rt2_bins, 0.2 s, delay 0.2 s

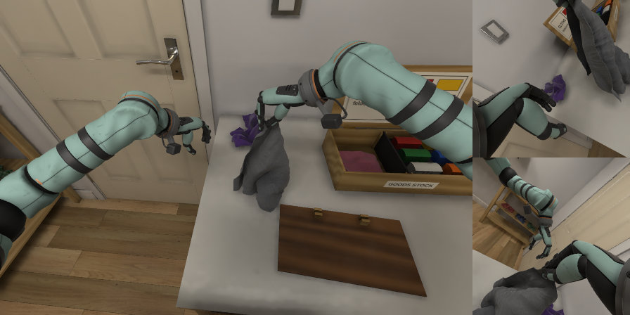R 541 -14 260, 9 25 -97, 32 91 26, 0, tips 13 35 105, 19 40 105, 4 37 105. L 578 148 154, 10 -10 -99, -84 53 -14, 35, tips 12 -15 104, 18 -63 106, 3 -63 106. Base. Head 5 38. Camera 160 8 564, 68 7 -73, 9 -100 -1

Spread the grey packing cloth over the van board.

0 118 124 149 128 128 117 254 128 128 128 128 128 128 128 128 128 116 129 132 122 120 112 144 128 128 128 128 128 128 128 128 128 128 128 128 128 128
